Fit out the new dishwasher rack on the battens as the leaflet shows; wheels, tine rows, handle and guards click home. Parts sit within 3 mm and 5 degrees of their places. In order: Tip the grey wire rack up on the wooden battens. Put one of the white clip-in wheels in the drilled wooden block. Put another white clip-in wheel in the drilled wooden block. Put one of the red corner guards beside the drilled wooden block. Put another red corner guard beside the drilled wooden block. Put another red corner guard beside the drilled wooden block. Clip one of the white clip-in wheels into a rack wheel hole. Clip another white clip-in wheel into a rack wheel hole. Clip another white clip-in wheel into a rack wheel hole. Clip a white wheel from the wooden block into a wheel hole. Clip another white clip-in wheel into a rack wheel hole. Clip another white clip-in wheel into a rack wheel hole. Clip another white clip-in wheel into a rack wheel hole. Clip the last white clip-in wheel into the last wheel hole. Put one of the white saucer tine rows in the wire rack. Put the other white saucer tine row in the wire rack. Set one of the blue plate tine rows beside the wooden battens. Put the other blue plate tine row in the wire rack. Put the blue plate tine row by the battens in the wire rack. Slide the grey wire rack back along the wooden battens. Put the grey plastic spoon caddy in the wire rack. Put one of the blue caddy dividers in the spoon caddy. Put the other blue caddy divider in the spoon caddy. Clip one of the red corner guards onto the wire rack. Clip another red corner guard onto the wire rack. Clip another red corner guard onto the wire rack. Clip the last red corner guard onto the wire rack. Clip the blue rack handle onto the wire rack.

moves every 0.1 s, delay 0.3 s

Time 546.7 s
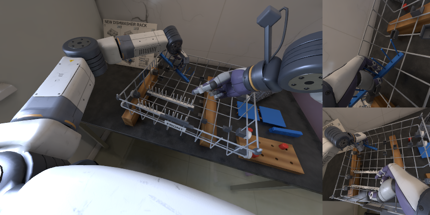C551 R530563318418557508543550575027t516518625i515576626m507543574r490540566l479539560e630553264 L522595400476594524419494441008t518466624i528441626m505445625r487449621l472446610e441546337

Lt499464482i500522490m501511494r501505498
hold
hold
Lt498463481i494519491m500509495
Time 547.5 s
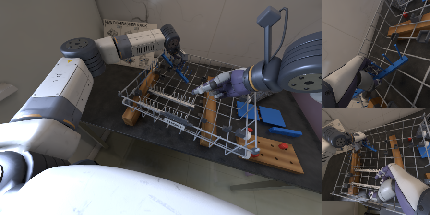C551 R530563318418557508543550575027t516518625i515576626m507543574r490540566l479539560e630553264 L523595399482597519419497442008t514468624i527445625m504445625r488446622l472446610e439546337

L503499498498497499500t500474489i500515494m500508497r501506498
L506499497497495499500t500476491i500513495m501507497r501505498
L507500497496494499500t500477491i499512495m501506497
L509500497496493498500t500479492i498511495
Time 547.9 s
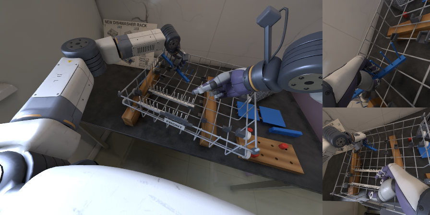C551 R530563318418557508543550575027t516518625i515576626m507543574r490540566l479539560e630553264 L523595399482597518419496441008t512466624i521442625m504443625r488445622l472446610e440546337

L512500498496492497500t500479493i498510496
L514500501496491497500t500480493m500505498
L516500502496491496500
L517501503497491495500t500481493r500504498
